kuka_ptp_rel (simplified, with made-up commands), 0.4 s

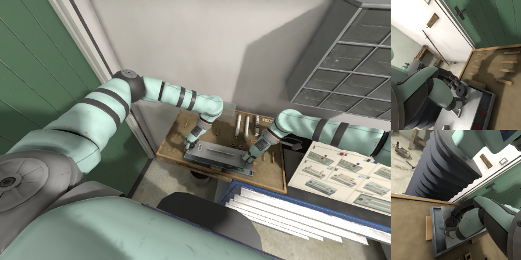R joints 72 51 -89 94 146 -76 -73, 367 -127 1045, -1 1 -100, -72 69 1, 30, tips 13 18 104, 20 61 105, 5 61 105. L joints 79 35 -93 89 149 -117 -101, 360 131 1046, 0 1 -100, 89 -45 0, 28, tips 13 -20 104, 21 -60 106, 5 -60 105. Torso joints 434. Base. Head 18 52. Camera 68 21 1560, 58 19 -79, 31 -95 0

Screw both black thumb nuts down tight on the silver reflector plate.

R: PTP_REL {A1 4.33, A2 -11.59, A3 -2.23, A4 -8.54, A5 5.98, A6 -27.87, A7 -17.55}
R: GRIP(30.5)
L: PTP_REL {A1 -5.35, A2 10.02, A3 4.31, A4 2.62, A5 -1.12, A6 22.81, A7 17.65}
L: GRIP(30.2)
L: SET_thumb({thumb_x -0.1, thumb_y 1.7, thumb_z 1.0})
L: SET_index({index_x -1.0, index_y 0.3, index_z 0.0})
